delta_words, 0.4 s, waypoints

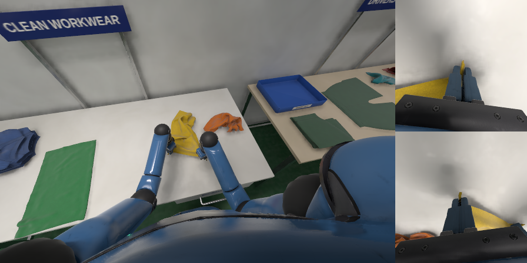R 41 726 336, -3 99 12, -85 4 -53, 4. L -174 786 397, 0 100 1, -80 0 60, 8. Base. Head -12 55. Camera 1622, 0 82 57, 100 0 0

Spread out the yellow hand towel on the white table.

R right 0 tipaway 0 close 4 L left 1 down 3 near 3 tipaway 0 close 1 B500500500
